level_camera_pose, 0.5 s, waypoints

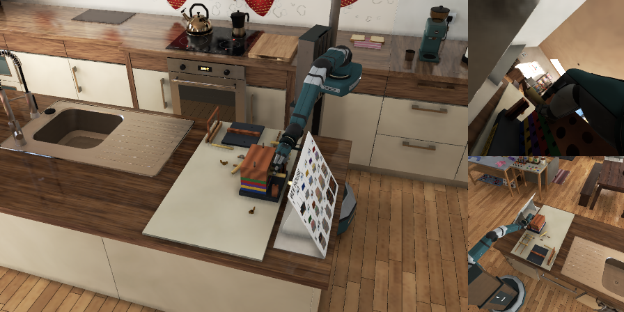R 148 1105 1385, -41 70 -59, -23 -70 -67, 4, tips 16 33 124, 16 59 126, 7 45 63. Base. Camera 1227, -1 59 81, 100 2 0
R537776596459570441477430433004t500500500i500500500m500500500 B500500500

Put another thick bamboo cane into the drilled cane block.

R537776596460569440477429433012t500495500i500505500
